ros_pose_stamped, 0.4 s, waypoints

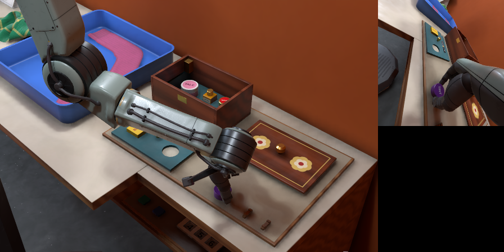R 383 -231 33, 17 -6 -98, 31 95 -1, 24, tips 20 26 149, 20 86 150, 7 52 89, -13 49 80. Camera -92 -892 891, 39 67 -64, 86 -51 0
pose: {position: {x: 0.3834, y: -0.2310, z: 0.0328}, orientation: {x: 0.154, y: 0.984, z: -0.017, w: 0.088}}
gripper: {position: 0.0239}
thumb: {thumb_x: 0.0195, thumb_y: 0.0261, thumb_z: 0.1488}
index: {index_x: 0.0199, index_y: 0.0862, index_z: 0.1501}
middle: {middle_x: 0.0075, middle_y: 0.0520, middle_z: 0.0890}
ring: {ring_x: -0.0135, ring_y: 0.0487, ring_z: 0.0796}

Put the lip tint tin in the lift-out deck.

pose: {position: {x: 0.3834, y: -0.2312, z: 0.0431}, orientation: {x: 0.154, y: 0.984, z: -0.017, w: 0.088}}
gripper: {position: 0.0065}
thumb: {thumb_x: 0.0205, thumb_y: 0.0371, thumb_z: 0.1470}
index: {index_x: 0.0209, index_y: 0.0750, index_z: 0.1483}
middle: {middle_x: 0.0085, middle_y: 0.0520, middle_z: 0.0850}
ring: {ring_x: -0.0135, ring_y: 0.0487, ring_z: 0.0756}
